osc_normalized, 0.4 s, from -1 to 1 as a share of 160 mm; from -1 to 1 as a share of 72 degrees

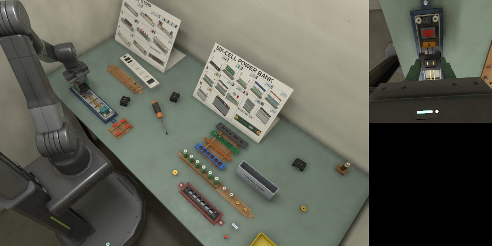R 322 298 902, 0 0 -100, 100 0 0, 43. Base. Camera 31 -693 1944, 39 38 -84, 70 -72 1

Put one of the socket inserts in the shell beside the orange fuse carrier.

[0.002, 0.008, -0.169, 0.000, 0.000, 0.000, 0.42, 0.000, 0.000, 0.000]
